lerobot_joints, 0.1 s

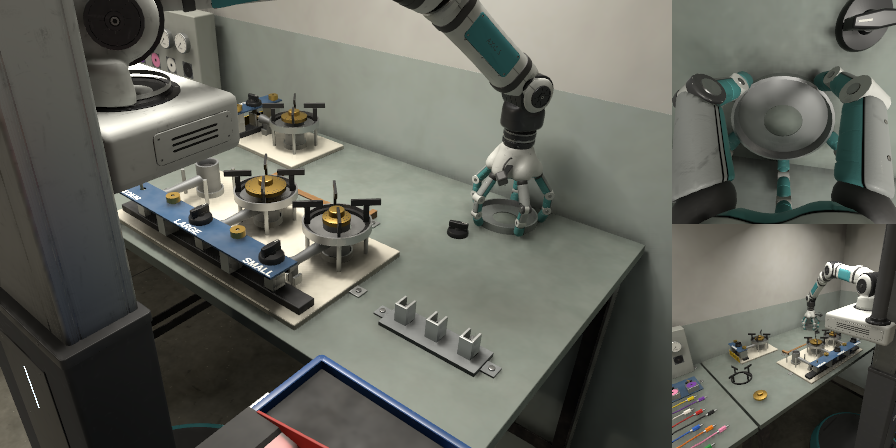R joints 26 75 56 0 49 -74, 675 -299 4, 0 0 -100, 67 74 0, 117, tips 0 -67 147, 62 -21 146, 39 53 147, -40 53 146, -64 -21 147. Torso joints 787. Base. Camera -333 -710 589, 65 56 -51, 65 -76 0
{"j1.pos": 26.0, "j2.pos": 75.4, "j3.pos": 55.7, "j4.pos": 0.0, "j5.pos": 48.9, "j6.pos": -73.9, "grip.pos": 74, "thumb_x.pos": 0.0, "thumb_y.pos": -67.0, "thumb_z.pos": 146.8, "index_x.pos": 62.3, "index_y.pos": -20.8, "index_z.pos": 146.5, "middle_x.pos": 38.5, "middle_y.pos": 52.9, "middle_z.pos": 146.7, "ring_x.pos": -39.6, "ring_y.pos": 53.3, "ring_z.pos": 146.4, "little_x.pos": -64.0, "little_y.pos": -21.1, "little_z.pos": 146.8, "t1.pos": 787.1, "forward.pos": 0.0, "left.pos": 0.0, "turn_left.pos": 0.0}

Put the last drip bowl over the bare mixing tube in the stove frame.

{"j1.pos": 25.9, "j2.pos": 72.7, "j3.pos": 58.5, "j4.pos": 0.1, "j5.pos": 48.7, "j6.pos": -73.9, "grip.pos": 64, "thumb_x.pos": 0.0, "thumb_y.pos": -56.4, "thumb_z.pos": 146.8, "index_x.pos": 44.6, "index_y.pos": -14.0, "index_z.pos": 146.1, "middle_x.pos": 27.6, "middle_y.pos": 38.1, "middle_z.pos": 145.8, "ring_x.pos": -27.7, "ring_y.pos": 38.2, "ring_z.pos": 145.5, "little_x.pos": -47.5, "little_y.pos": -15.0, "little_z.pos": 146.7, "t1.pos": 787.2, "forward.pos": 0.0, "left.pos": 0.1, "turn_left.pos": 0.0}
